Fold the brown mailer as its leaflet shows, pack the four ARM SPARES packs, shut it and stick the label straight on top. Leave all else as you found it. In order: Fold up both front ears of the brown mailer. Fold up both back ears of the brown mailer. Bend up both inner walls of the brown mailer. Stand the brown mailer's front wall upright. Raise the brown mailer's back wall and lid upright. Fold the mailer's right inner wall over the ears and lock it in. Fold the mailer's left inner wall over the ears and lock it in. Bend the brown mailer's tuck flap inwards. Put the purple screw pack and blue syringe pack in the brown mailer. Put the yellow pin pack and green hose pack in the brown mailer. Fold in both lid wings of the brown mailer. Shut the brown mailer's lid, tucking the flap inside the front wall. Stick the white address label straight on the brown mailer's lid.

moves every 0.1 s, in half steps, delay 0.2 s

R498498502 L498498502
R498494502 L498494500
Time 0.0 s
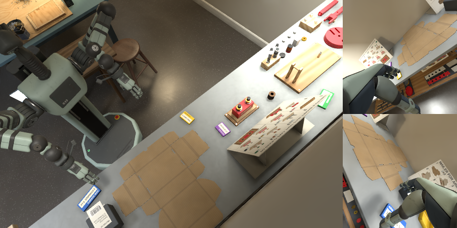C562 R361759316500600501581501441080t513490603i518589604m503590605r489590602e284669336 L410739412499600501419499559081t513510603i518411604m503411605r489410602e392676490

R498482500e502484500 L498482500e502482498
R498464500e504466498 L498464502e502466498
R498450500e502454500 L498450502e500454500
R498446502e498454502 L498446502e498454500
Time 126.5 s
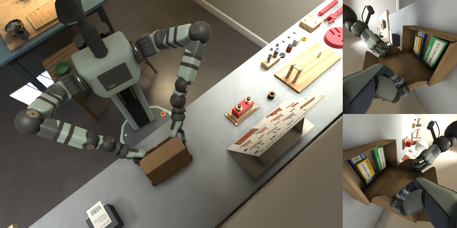C562 R432751320525572435594499535000t513527604i518538604m504541603r490552602e344666342 L473750345548572450572501569000t513474603i518463603m504458603r489448601e501674436

R489530533478498482500 L478530524475502488500r500501500
R479534526482488486500 L491536531479510490500t501487496e540594520
R476536521487482489500 L497538532485514491500
R473536513487478495500 L505538532491520489500
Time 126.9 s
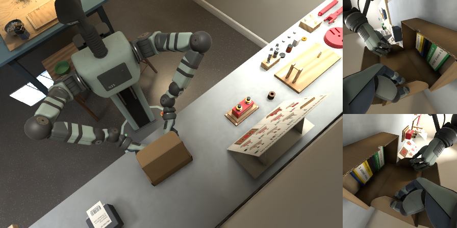C562 R431755326527558423596491528000t513527604i518538604m504541603r490552602e349672339 L467754348556558441567509574000t514473603i519463604m504460603r489449602e501680429

R475532509488476499500 L507534527495524488500
R484520506492484501500 L506524518497518492500
R494510503496492500500
Lt504488496i497509495m500502498r500501500
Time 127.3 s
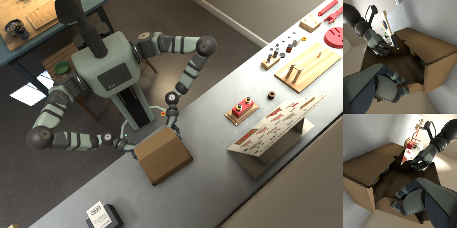C562 R426762328540551424591492541000t512527604i518538604m504541603r490552602e343685334 L467760354551551431577509563000t512473603i519463603m504459604r489449601e507694435

hold
Rt501510497i498492496r500499500
R498498500500498502500t500503499i499497499
R496498500500496502500t500499500i499500500r500501500
R496498500502494502500i499501500m500501500
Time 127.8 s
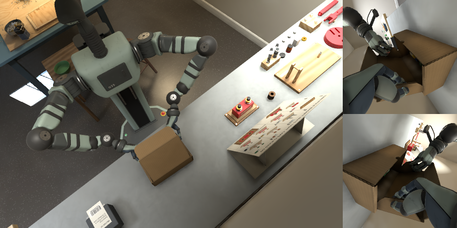C562 R426762328541550424590492543000t512527604i519538604m504541603r490551602e342687334 L467760354550550430578509562000t512473603i517463604m504459603r489450601e508695437

R496496500502496502500i500501500m500502500r500502500
R494496501500496502500t500500499i500502501r500502500
R494494505500496502500t500498499i500505501m500504500r500504500
R491494509500494504500t500495500i501514502m500509501r500507500
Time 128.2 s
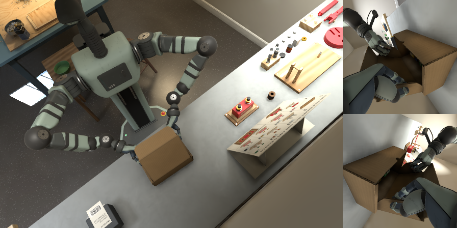C562 R425762328542552426589493546002t512524604i518537604m504541603r490552602e341685334 L467760354550550430578509562000t512473603i517463604m504459603r489450601e508695437

R483490514501492508500t501491500i500516501m500513502r500510500
R465482528502484516500t501488500i500519500m500515502r500511500
R448472539504476524500t500489500i500517499m500514501r500512500 Lt505488497i499510495r500501500
R431466537506464536500t500490501i500515500m500513501r500511500
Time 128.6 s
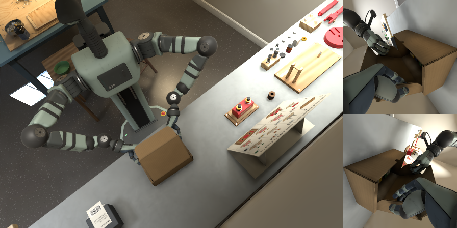C562 R423761329544553428587496549017t512519604i518548606m504550604r490560602e339681335 L467760354550550430578509562000t512473603i517463604m504459603r489450601e508695437

R418464524509458545500t500490500i500513500m500512500r500511500
R409460491516474541500t500489500i499512500m500512500r500511500
R410456461521502530500t500489500i500511500m500511500r500511500
R442446460530538515500t500489500i500511500m500511500r500509500
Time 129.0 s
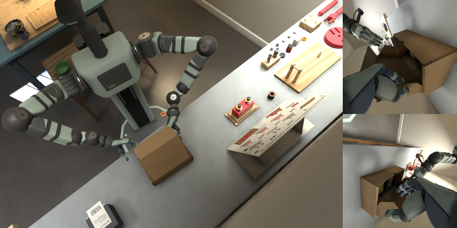C562 R411755336546566441572511569049t512506604i518568605m504567605r489574602e331661347 L467760354550550430578509562000t512473604i517463604m504459603r489451601e508695437

R482434478537566506500t500491499i500511500m500511500r500508500 Li498511494m500503499r500501500
R511422491540580502500i500510499m500511500
R526416497540584502500m500508500r500503500
R547428503541584506500
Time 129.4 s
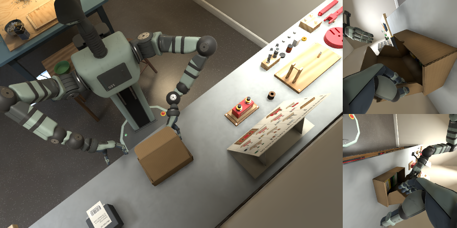C562 R398744330526582450583508555078t512492604i518583606m504582605r489587602e324650361 L467760354551550430578509562000t513473604i518463604m503459603r489451601e508695437

R569452509541582510500r500501500
R598480514540578516500i500501500 L502504500
R621500522538572520500
R631510527538570520500
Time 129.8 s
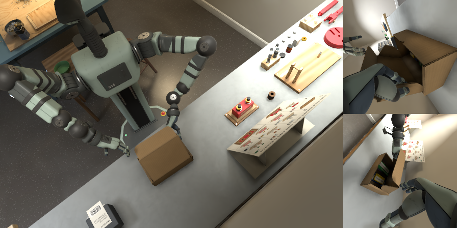C562 R406731331497595469600504501080t512490603i518588604m503590605r489590602e337638373 L467760354551550430578509562000t513473604i518463604m503459603r489452601e508695437

R629512527536568520500
R615512523536568520500
R599514520536564520500 Lt506488496i498512494r500501500
R570522515523544512500
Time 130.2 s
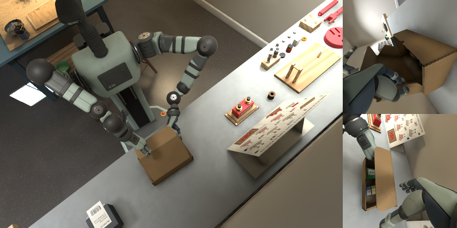C562 R431732336473596503587525457080t512490603i518588605m503590605r489590602e368641375 L467760354550550430578509562000t513473604i518463604m503459603r489452601e508695437

R543534510508518503500
R519544504 Li499511494
R504550502
R496536500
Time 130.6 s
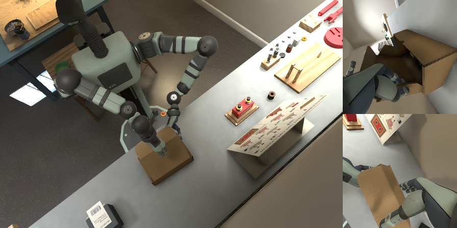C562 R447737340469590529566543438080t512490603i518588605m503590605r489590602e385652372 L468760354550550430578509562000t513473604i517463604m503459603r489453601e508695437

R496514500500500500500
hold
hold
hold
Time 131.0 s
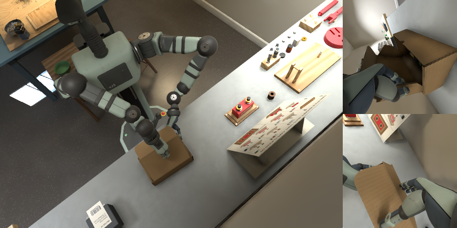C562 R448744341469591529566542438080t512490603i518588605m503590605r489590602e387655370 L468760354550550430578509562000t513473604i517463604m503459603r489453601e508695437

hold
hold
R494500499
hold
R496498500
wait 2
